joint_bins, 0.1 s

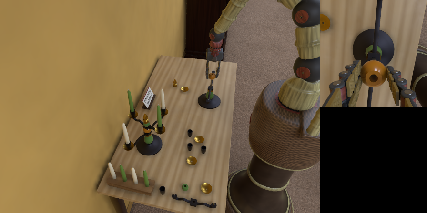R joints 30 22 30 101 0 26 46, 472 -257 229, 0 0 -100, -97 -23 0, 42. Torso joints 419. Base. Camera 301 1000 1177, 28 -66 -70, -94 -35 -5

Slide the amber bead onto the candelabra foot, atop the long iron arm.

128 128 128 128 128 128 128 71 128 128 128 128
